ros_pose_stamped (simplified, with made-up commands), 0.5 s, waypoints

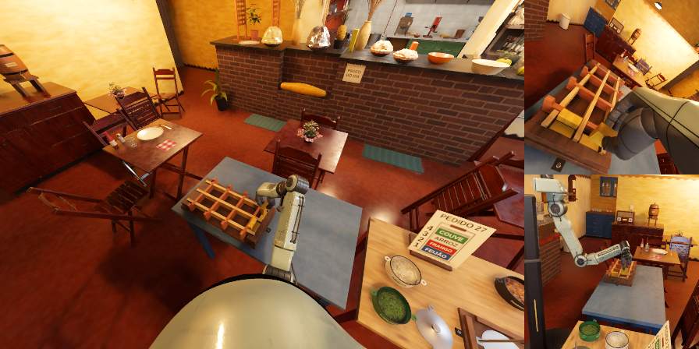R 603 -85 152, 3 3 -100, 67 74 5, 16, tips 19 38 148, 30 73 150, 8 74 150, -14 52 67. Base. Head -7 46. Camera 110 -10 887, 69 -8 -72, -12 -99 0
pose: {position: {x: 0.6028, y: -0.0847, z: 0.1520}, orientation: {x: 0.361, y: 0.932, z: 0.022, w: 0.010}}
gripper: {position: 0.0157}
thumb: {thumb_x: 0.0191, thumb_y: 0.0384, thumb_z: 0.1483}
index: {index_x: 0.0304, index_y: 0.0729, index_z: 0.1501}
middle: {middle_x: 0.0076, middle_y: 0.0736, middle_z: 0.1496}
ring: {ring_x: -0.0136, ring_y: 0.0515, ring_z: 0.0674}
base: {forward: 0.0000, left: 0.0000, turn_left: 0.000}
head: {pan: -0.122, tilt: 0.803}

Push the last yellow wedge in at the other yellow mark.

pose: {position: {x: 0.6108, y: -0.0641, z: 0.1369}, orientation: {x: 0.305, y: 0.952, z: 0.033, w: 0.009}}
gripper: {position: 0.0010}
thumb: {thumb_x: 0.0215, thumb_y: 0.0611, thumb_z: 0.1407}
index: {index_x: 0.0286, index_y: 0.0608, index_z: 0.1462}
middle: {middle_x: 0.0075, middle_y: 0.0636, middle_z: 0.1454}
ring: {ring_x: -0.0136, ring_y: 0.0507, ring_z: 0.0679}
